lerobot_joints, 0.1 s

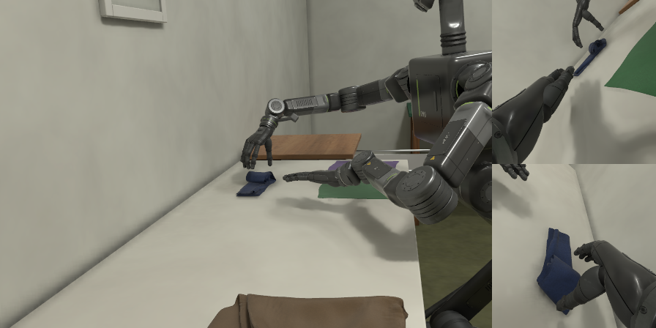R joints 62 66 -59 78 110 -56 -50, 542 -388 850, 8 9 -99, 66 74 12, 96, tips 15 -10 124, 21 103 125, 4 104 125, -13 104 122, -28 101 104. L joints 52 29 -86 118 -7 -52 60, 420 -65 796, 41 -26 -87, -61 64 -48, 30, tips 55 -104 74, 26 -144 97, 4 -153 102, -18 -145 97, -40 -123 85. Torso joints 244. Base. Camera 670 1323 1227, -4 -98 -21, -100 6 -7
{"right_j1.pos": 62.1, "right_j2.pos": 65.9, "right_j3.pos": -59.0, "right_j4.pos": 77.5, "right_j5.pos": 109.6, "right_j6.pos": -56.0, "right_j7.pos": -50.4, "right_grip.pos": 100, "right_thumb_x.pos": 14.9, "right_thumb_y.pos": -9.5, "right_thumb_z.pos": 123.7, "right_index_x.pos": 21.0, "right_index_y.pos": 103.3, "right_index_z.pos": 124.6, "right_middle_x.pos": 4.0, "right_middle_y.pos": 103.5, "right_middle_z.pos": 124.7, "right_ring_x.pos": -12.6, "right_ring_y.pos": 103.7, "right_ring_z.pos": 122.0, "right_little_x.pos": -27.7, "right_little_y.pos": 101.4, "right_little_z.pos": 103.9, "left_j1.pos": 52.3, "left_j2.pos": 29.3, "left_j3.pos": -85.9, "left_j4.pos": 117.9, "left_j5.pos": -7.3, "left_j6.pos": -51.7, "left_j7.pos": 60.1, "left_grip.pos": 31, "left_thumb_x.pos": 55.1, "left_thumb_y.pos": -103.8, "left_thumb_z.pos": 74.3, "left_index_x.pos": 26.4, "left_index_y.pos": -143.6, "left_index_z.pos": 96.6, "left_middle_x.pos": 4.1, "left_middle_y.pos": -153.5, "left_middle_z.pos": 102.2, "left_ring_x.pos": -17.6, "left_ring_y.pos": -145.1, "left_ring_z.pos": 97.4, "left_little_x.pos": -39.7, "left_little_y.pos": -122.6, "left_little_z.pos": 85.3, "t1.pos": 243.8, "forward.pos": 0.0, "left.pos": 0.0, "turn_left.pos": 0.0}

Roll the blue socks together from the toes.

{"right_j1.pos": 60.6, "right_j2.pos": 65.8, "right_j3.pos": -58.6, "right_j4.pos": 77.1, "right_j5.pos": 110.5, "right_j6.pos": -54.6, "right_j7.pos": -52.0, "right_grip.pos": 100, "right_thumb_x.pos": 14.9, "right_thumb_y.pos": -9.7, "right_thumb_z.pos": 123.6, "right_index_x.pos": 21.0, "right_index_y.pos": 103.3, "right_index_z.pos": 124.6, "right_middle_x.pos": 4.1, "right_middle_y.pos": 103.7, "right_middle_z.pos": 124.7, "right_ring_x.pos": -12.5, "right_ring_y.pos": 103.9, "right_ring_z.pos": 122.0, "right_little_x.pos": -27.7, "right_little_y.pos": 102.1, "right_little_z.pos": 103.2, "left_j1.pos": 52.3, "left_j2.pos": 29.3, "left_j3.pos": -85.9, "left_j4.pos": 117.9, "left_j5.pos": -7.3, "left_j6.pos": -51.7, "left_j7.pos": 60.1, "left_grip.pos": 31, "left_thumb_x.pos": 55.1, "left_thumb_y.pos": -103.8, "left_thumb_z.pos": 74.4, "left_index_x.pos": 26.4, "left_index_y.pos": -143.7, "left_index_z.pos": 96.5, "left_middle_x.pos": 4.1, "left_middle_y.pos": -153.6, "left_middle_z.pos": 102.0, "left_ring_x.pos": -17.5, "left_ring_y.pos": -145.1, "left_ring_z.pos": 97.4, "left_little_x.pos": -39.4, "left_little_y.pos": -122.5, "left_little_z.pos": 84.9, "t1.pos": 243.8, "forward.pos": 0.1, "left.pos": 0.1, "turn_left.pos": 0.0}
